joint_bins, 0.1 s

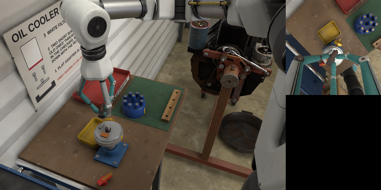R joints 57 51 -57 111 -107 102 40, 442 -193 1039, 0 0 -100, -98 -20 0, 19, tips 0 -20 199, 13 7 198, -12 8 199. Torso joints 504. Camera 211 274 1572, 16 -72 -68, -98 -22 0

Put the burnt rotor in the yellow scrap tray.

130 130 126 123 129 125 95 6 128 128 128 128 128 128 128 128 128 128
